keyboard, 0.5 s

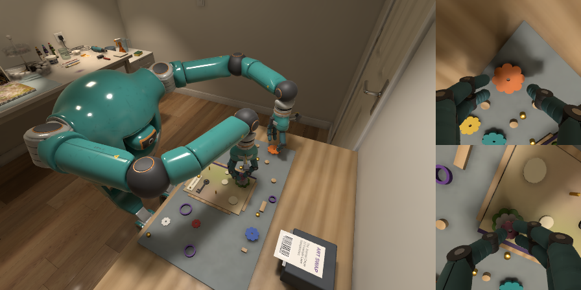R 71 585 484, 1 100 0, -100 1 -5, 8, tips 0 -10 145, 12 14 146, -12 16 147. L 221 582 645, 0 100 1, 17 1 -98, 50, tips 0 34 145, 12 -33 146, -12 -33 147. Base. Camera 641, -2 67 74, 100 3 0

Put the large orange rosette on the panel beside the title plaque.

R> d4 f4 s1 i1 q1 j1 x8 L> f23 e1 x8 thumb 0 -5 0 index 0 4 0 middle 0 3 0
